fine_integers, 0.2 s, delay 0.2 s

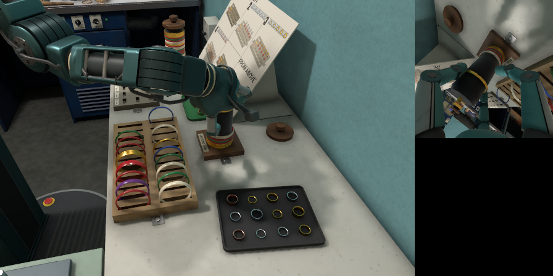R 611 -151 937, 18 52 -83, -95 -14 -29, 64, tips 0 -44 153, 29 17 151, -38 22 152. Base. Camera 536 -700 1325, 7 76 -64, 100 -8 1
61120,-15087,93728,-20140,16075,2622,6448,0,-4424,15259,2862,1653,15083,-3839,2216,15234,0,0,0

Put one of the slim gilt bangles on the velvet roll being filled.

61123,-15092,88337,-20286,16181,2549,5001,0,-3824,15159,2869,1603,15080,-3139,1817,15134,0,-2,0
